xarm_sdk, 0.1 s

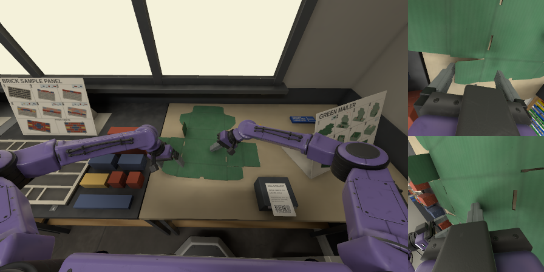R 561 -30 816, 5 67 -74, -5 -74 -67, 0. L 456 160 830, 2 -29 -96, -6 -96 28, 94. Base. Head 2 50. Camera 125 1 1426, 65 2 -76, 3 -100 0
right.set_servo_cartesian([561.3, -30.4, 816.4, -137.7, -0.4, -3.9])
right.set_gripper_position(0)
left.set_servo_cartesian([456.0, 159.7, 829.8, 163.4, -2.1, -3.1])
left.set_gripper_position(850)
base.move(0.0, 0.0, 0.0)
head.move(1.7, 49.7)

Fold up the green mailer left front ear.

right.set_servo_cartesian([560.5, -28.3, 808.4, -138.1, 0.0, -3.8])
left.set_servo_cartesian([456.4, 155.4, 853.0, 154.9, -2.2, -2.8])
